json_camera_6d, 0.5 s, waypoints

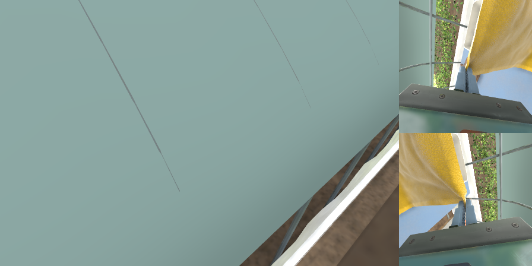R -563 10 1063, 53 83 -15, 35 -37 -86, 4. L -358 -97 1188, 54 83 -15, -35 38 86, 3. Base. Camera 1065, 2 -75 -66
{"right": {"position": [-0.563, 0.010, 1.063], "rotation": [0.774, -0.404, 0.487, 0.346, -0.374, -0.860], "gripper": 0.004}, "left": {"position": [-0.358, -0.097, 1.188], "rotation": [-0.768, 0.410, -0.493, -0.348, 0.380, 0.857], "gripper": 0.003}, "base": [0.000, 0.000, 0.000]}

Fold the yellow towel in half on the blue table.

{"right": {"position": [-0.543, 0.050, 1.065], "rotation": [0.774, -0.404, 0.487, 0.356, -0.358, -0.863], "gripper": 0.000}, "left": {"position": [-0.338, -0.057, 1.191], "rotation": [-0.767, 0.411, -0.492, -0.357, 0.363, 0.860], "gripper": 0.000}, "base": [0.000, 0.000, 0.000]}
